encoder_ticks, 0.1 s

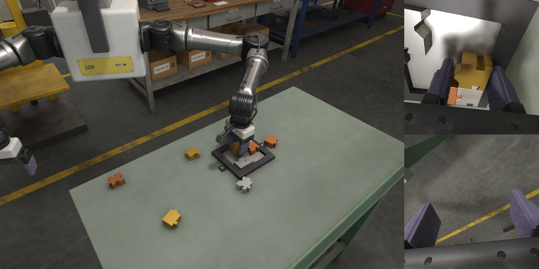R joints 85 47 -86 102 -93 91 -125, 529 -240 99, 0 0 -100, 0 -100 0, 94. L joints 80 75 -91 103 85 -80 -34, 460 462 34, 0 0 -100, -89 -45 0, 47. Torso joints 280. Base. Camera 1139 226 690, -75 12 -65, 16 99 0
3017,2585,1071,3212,989,3086,625,94,2955,2902,1015,3224,3012,1133,1658,47,280,0,0,2048

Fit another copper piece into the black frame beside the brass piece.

3017,2585,1071,3212,989,3086,625,94,2969,2908,1028,3230,3022,1109,1657,47,280,0,0,2048
